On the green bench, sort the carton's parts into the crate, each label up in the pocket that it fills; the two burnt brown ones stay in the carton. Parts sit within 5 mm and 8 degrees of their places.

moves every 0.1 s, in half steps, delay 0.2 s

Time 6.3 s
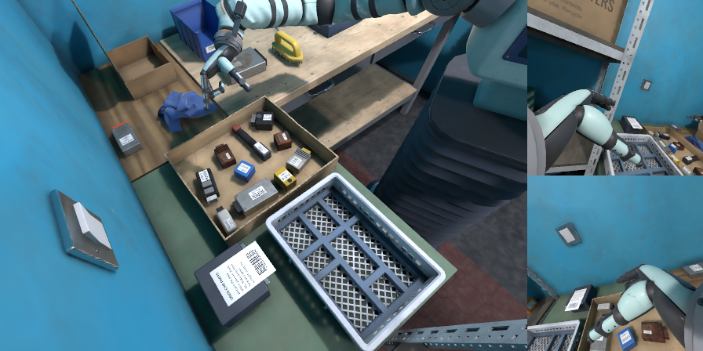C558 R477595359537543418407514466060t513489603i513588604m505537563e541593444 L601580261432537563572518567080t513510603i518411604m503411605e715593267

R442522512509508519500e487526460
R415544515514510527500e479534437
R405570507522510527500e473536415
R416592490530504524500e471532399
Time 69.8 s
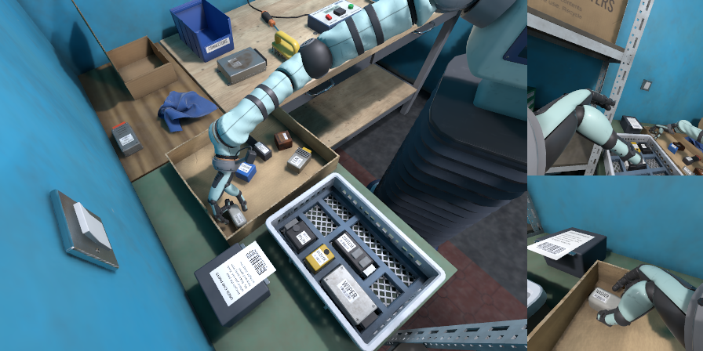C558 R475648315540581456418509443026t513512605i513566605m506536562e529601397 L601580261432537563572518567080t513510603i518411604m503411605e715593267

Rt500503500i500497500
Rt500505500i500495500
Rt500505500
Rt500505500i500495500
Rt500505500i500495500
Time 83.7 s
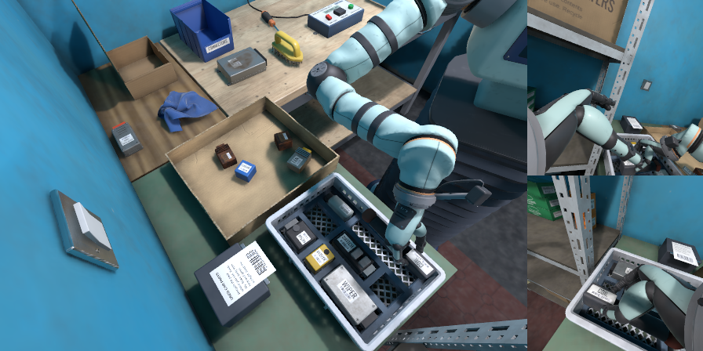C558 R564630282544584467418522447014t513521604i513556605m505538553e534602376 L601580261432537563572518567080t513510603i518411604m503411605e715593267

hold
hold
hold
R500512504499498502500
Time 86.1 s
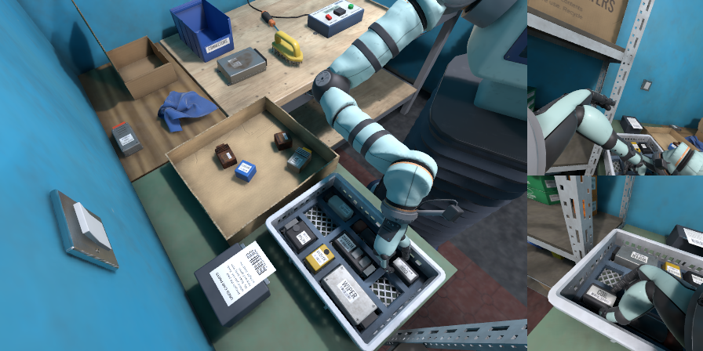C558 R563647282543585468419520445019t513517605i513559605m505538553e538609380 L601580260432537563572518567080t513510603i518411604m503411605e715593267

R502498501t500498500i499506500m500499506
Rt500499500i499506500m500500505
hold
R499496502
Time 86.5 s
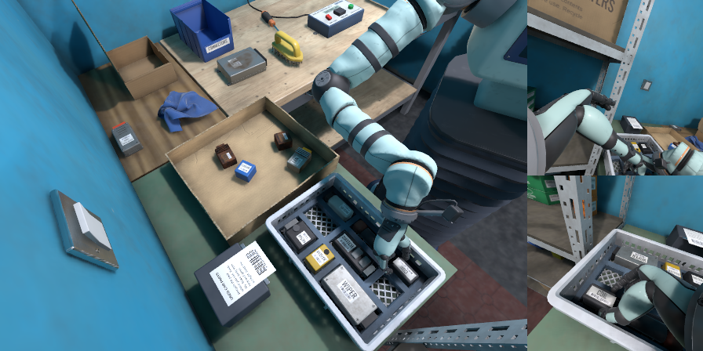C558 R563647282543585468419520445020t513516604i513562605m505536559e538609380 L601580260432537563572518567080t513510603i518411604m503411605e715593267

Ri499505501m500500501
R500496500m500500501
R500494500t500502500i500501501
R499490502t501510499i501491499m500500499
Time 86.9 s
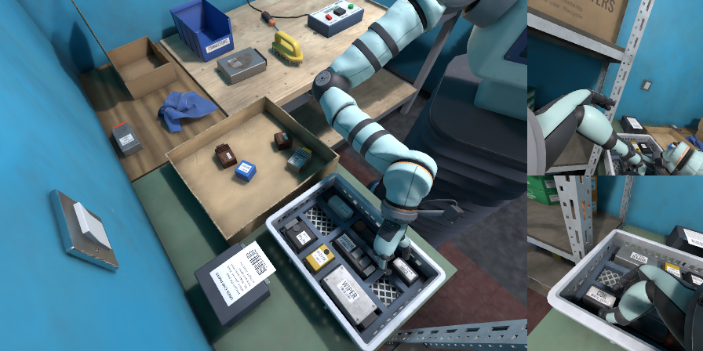C558 R563647282543585468419520445022t513516605i513565605m505536562e538609380 L601580260432537563572518567080t513510603i518411604m503411605e715593267

R499466502t501519496i502482496m500500497
R498442503t501522494i502479494
R491426520498504499500t499493501i499504501m500500501
R482422538497512501500
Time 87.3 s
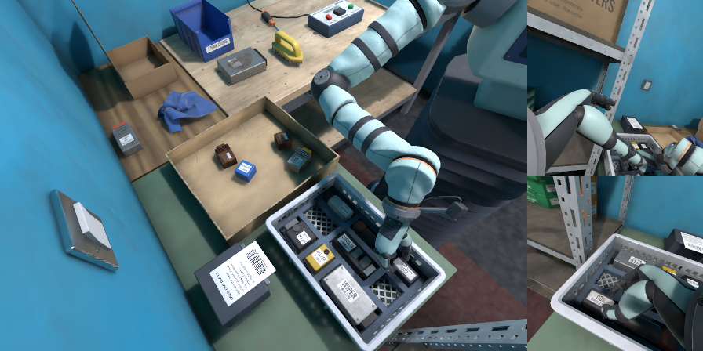C558 R563642282543585468419520445006t513527603i514554604m505536560e537608379 L601580260432537563572518567080t513510603i518411604m503411605e715593267

R474440557496522502500m500500502
R467464569495530504500t500492501m500500501
R465484572495534504500i500502500
R465494572497536505500
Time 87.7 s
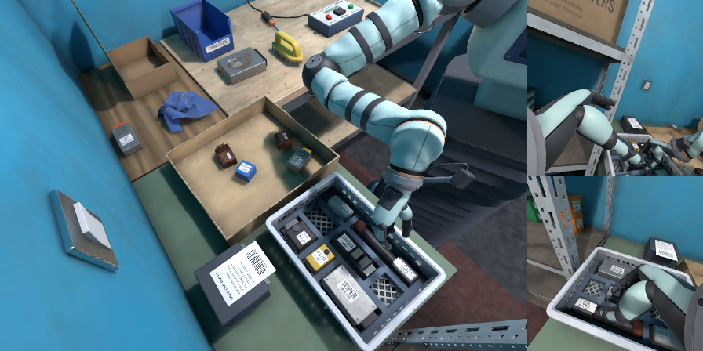C558 R558628291537584461412518455018t512518605i513561606m505536562e532602384 L601580260432537563572518567080t513510603i518411604m503411605e715593267

R463496571496536507500
R464498569496536507500e505510554
R466500570496536507500e520532553
R466500570498536508500e534550552
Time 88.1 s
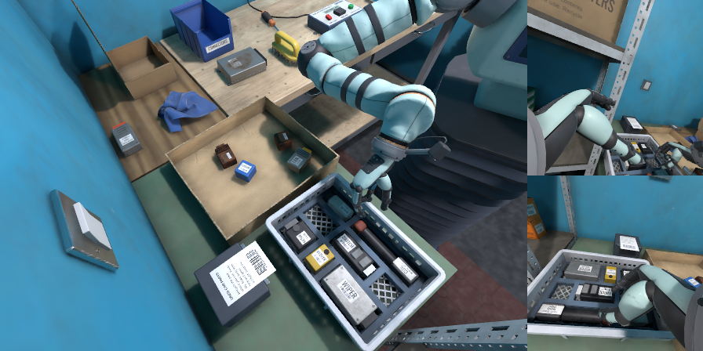C558 R549627307521584450403513480020t513516605i513562605m505536562e530601397 L601580260432537563572518567080t513510603i518411604m503411605e715593267

R465500572498536508500e546558548
R466500570498538508500e554560546
R466502570499538509500e563562539
R464500569499538509500e570560534
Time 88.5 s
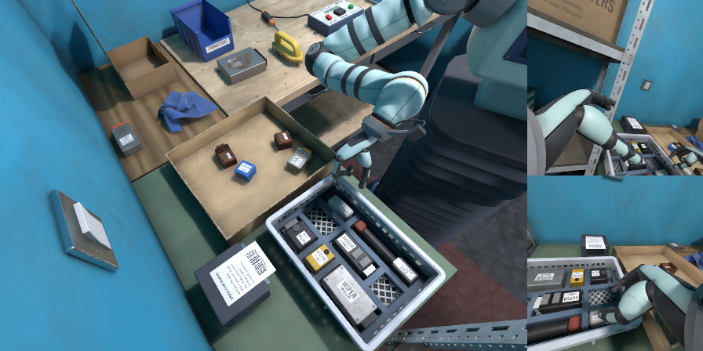C558 R541626322503583444400508506021t513516605i513562605m505536562e536610409 L601580261432537563572518567080t513510603i518411604m503411605e715593267

R464502569499538509500e575558530
R464506569501538510500e575552526
R465512568502536508500e572544524
R468520567502536508500e567534523
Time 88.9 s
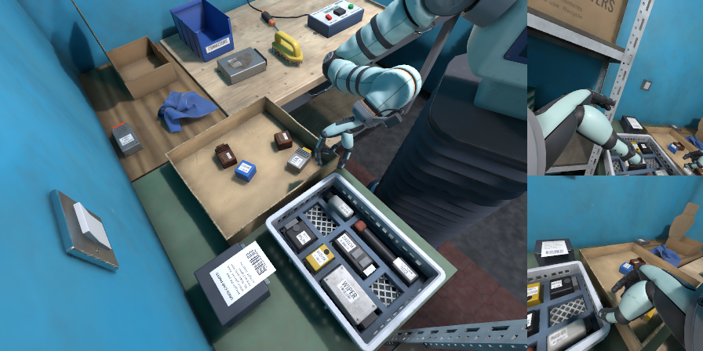C558 R532627337483582445406502533021t513516605i513562605m505536562e551623418 L601580260432537563572518567080t513510603i518411604m503411605e715593267

R469532565502538508500e562526525
R469542561502534508500e557518526
R472546551501524505500e547510530
R479540539501514503500e537504528
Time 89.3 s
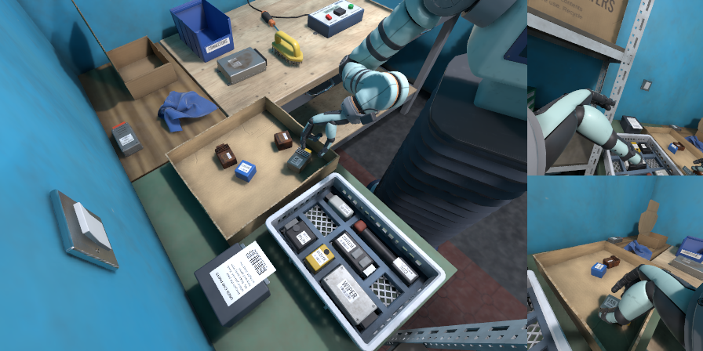C558 R525631349467581452416498554021t513516605i513562605m505536562e565630424 L601580260432537563572518567080t513510603i518411604m503411605e715593267

R491524523501506503500e520502517
Re509502505
hold
hold
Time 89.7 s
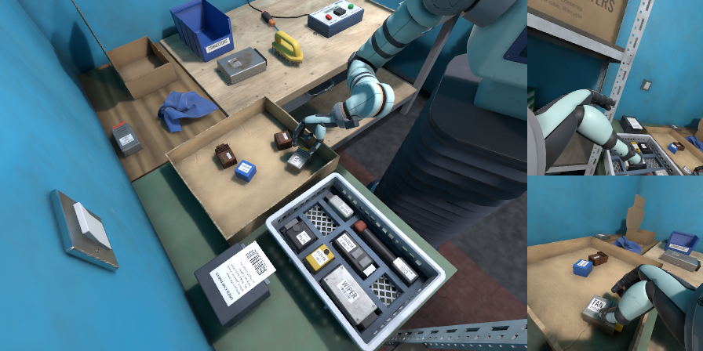C558 R520640358459581457423495564021t513516605i513562605m505536562e573631430 L601580261432537563572518567080t513510603i518411604m503411605e715593267

hold
R500502500t500498500i500502500
R498506499t500493500i500507500e507504495
R497508498t500489500i500511500e510506494
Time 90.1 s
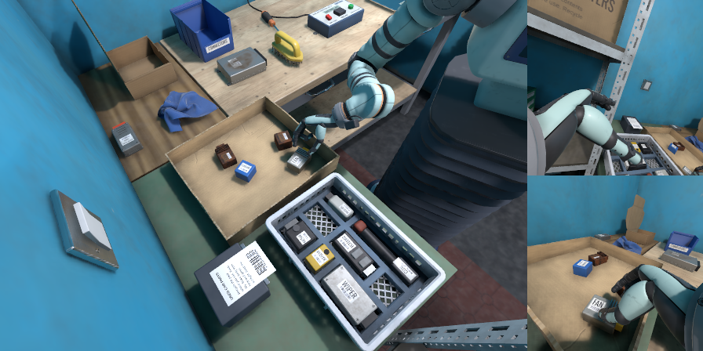C558 R520640358459581457423495564021t513516605i513562605m505536562e573631430 L601580260432537563572518567080t513510603i518411604m503411605e715593267

R497510498e509504496
R498514499e508504498
R498516499e509504501
R500516500e510504499
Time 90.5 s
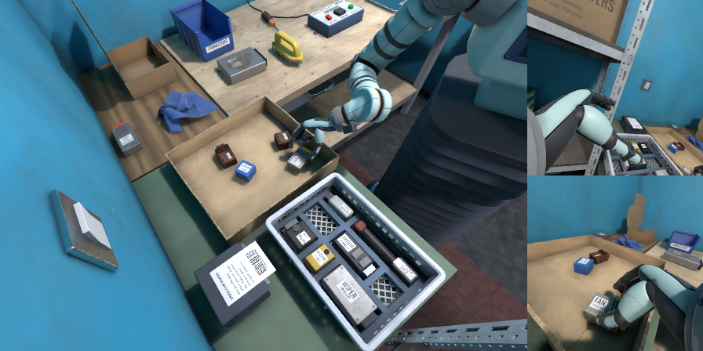C558 R519642357459581457423495564034t512508605i513572606m505536562e575632429 L601580260432537563572518567080t513510603i518411604m503411605e715593267

R500516500e512502500
R500516500e512504500
R502512501e510504499
R501506503e507504500
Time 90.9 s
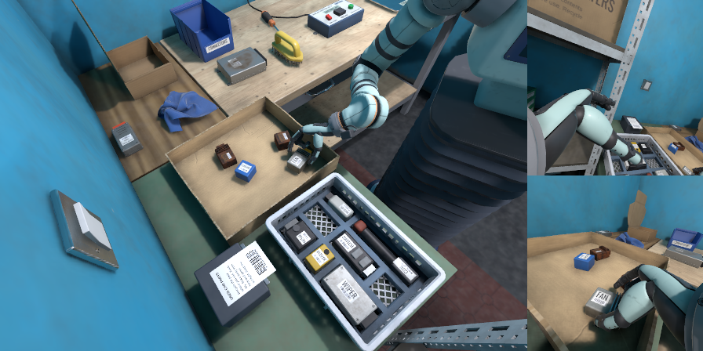C558 R519647356459581457423495564037t512505605i513574605m505536562e577633428 L601580260432537563572518567080t513510603i518411604m503411605e715593267

hold
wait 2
Rt500504500i500496500
hold
Rt500504500i500496500
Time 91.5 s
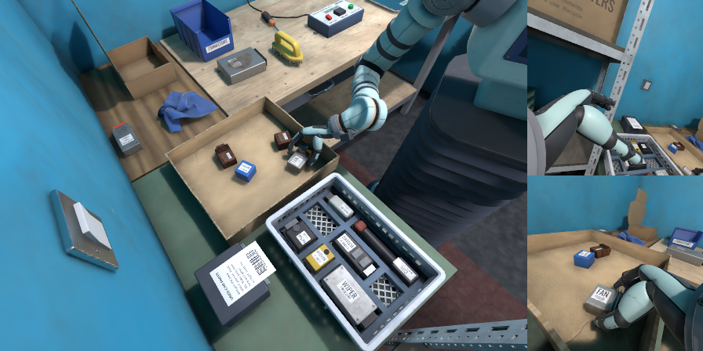C558 R519648356459581457423495564037t512505605i513573605m505536562e579633428 L601580260432537563572518567080t513510603i518411604m503411605e715593267

Rt500504500i500495500
hold
Rt500504500i500495500
Rt500504500i500495500
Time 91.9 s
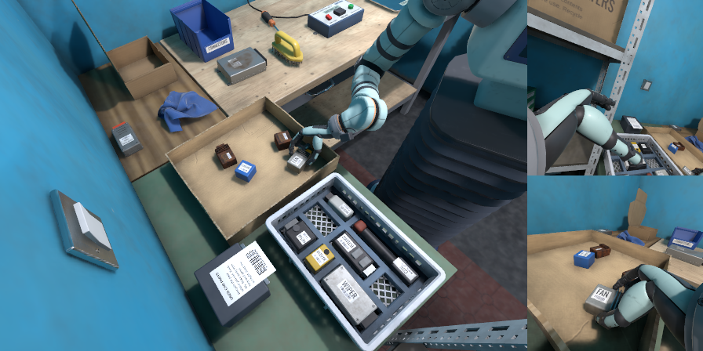C558 R519648357459581457423495564030t513510605i513568606m505536562e579633428 L601580260432537563572518567080t513510603i518411604m503411605e715593267

Ri500499500
Rt500502500i500497500
Rt501508499i501491499m500500499
Rt501514498i502484497m500500497
Rt501516497i502483496
R502486501t501518497i502482496m500500497
R502464501m500500497e517512480
R501440498500496500500e518514469
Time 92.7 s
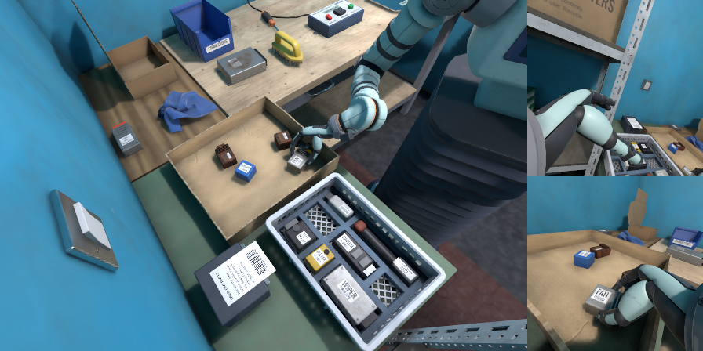C558 R519648357459581457423495564025t513513605i513564605m505536560e579633428 L601580260432537563572518567080t513510603i518411604m503411605e715593267

R502420497502490501500m500500497e500510468
R503422490502480501500e481502477
R505444480500470500500e469494498
R503460472499464502500m500500498e462486510
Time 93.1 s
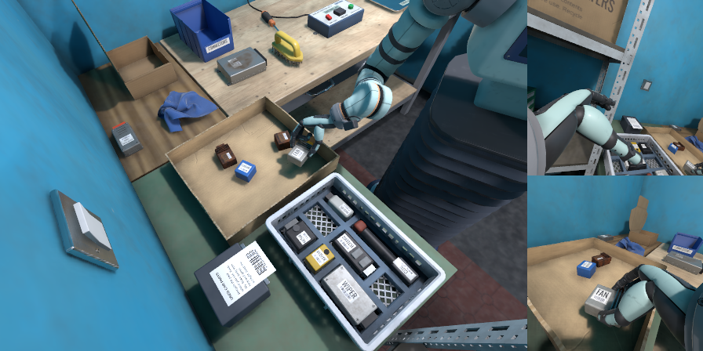C558 R519636356461581456421495561025t512513605i513564605m505536557e580636423 L601580260432537563572518567080t513510603i518411604m503411605e715593267

R504470465499464502500e458482512
R507478460498462499500e455480513
R508486458498462499500t502518497m500501499e454476515
R509490457500462500500e457474514
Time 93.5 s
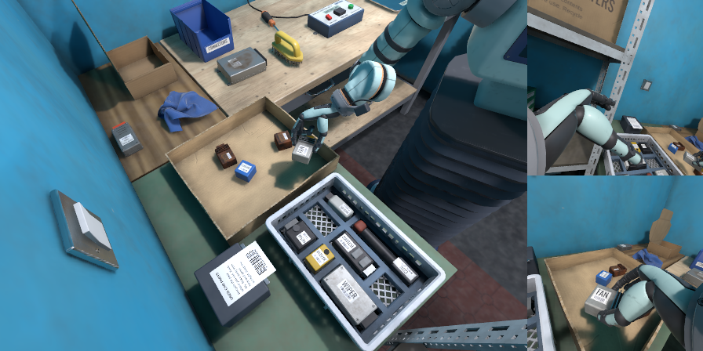C558 R520627349473581448408494539025t512513605i513564605m505536554e573633423 L601580261432537563572518567080t513510603i518411604m503411605e715593267

R509492457500462500500e458474512
R507496456498462499500e457472510
R507498456498462499500e458474508
R507500456498462499500e460472505
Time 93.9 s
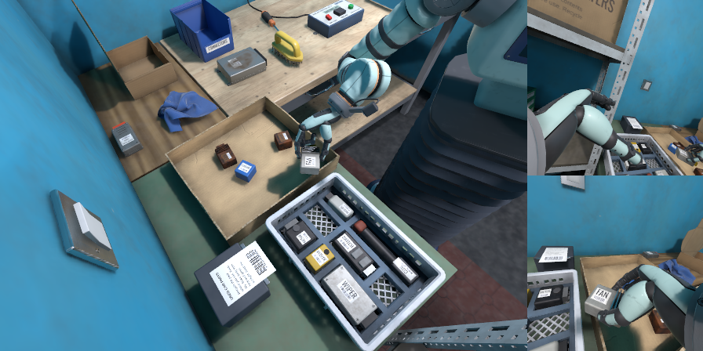C558 R522625339489581443401494511025t512513605i513564605m505537553e563628426 L601580260432537563572518567080t513510603i518411604m503411605e715593267

R508500454498462499500e462472498
R508500454500462500500e462474494
R507504456499462502500e464476490
R507506456498464499500e465476489
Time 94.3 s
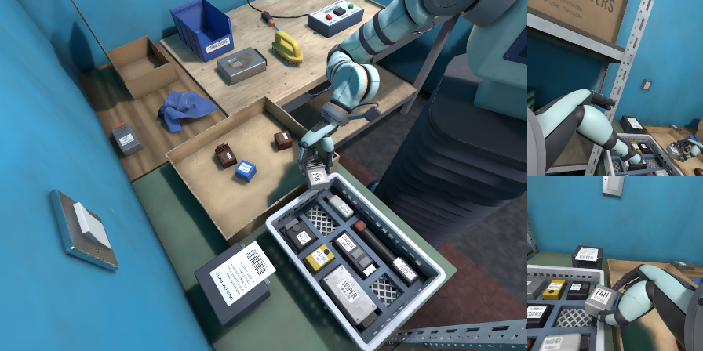C558 R524626328507581442402495482025t512513605i513564605m505537553e554622426 L601580261432537563572518567080t513510603i518411604m503411605e715593267

R507508456498464499500e466476483
R507510456498466499500e473484475
R510516455498474499500e481494468
R509514466500484500500
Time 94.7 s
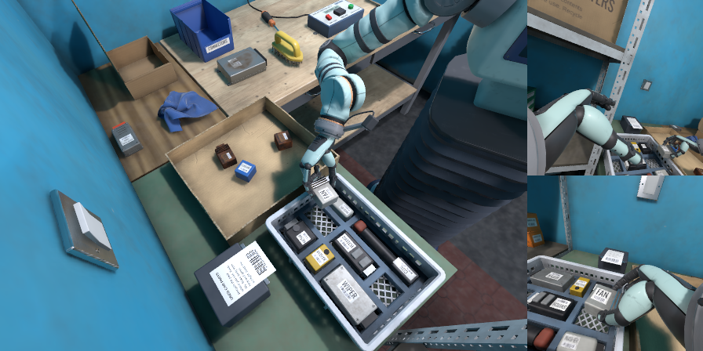C558 R526628318522581446411495455025t512513605i513564605m505537553e546617423 L601580260432537563572518567080t513510603i518411604m503411605e715593267

R504506486500494500500
Rt503518497i501484497m500501499
hold
hold
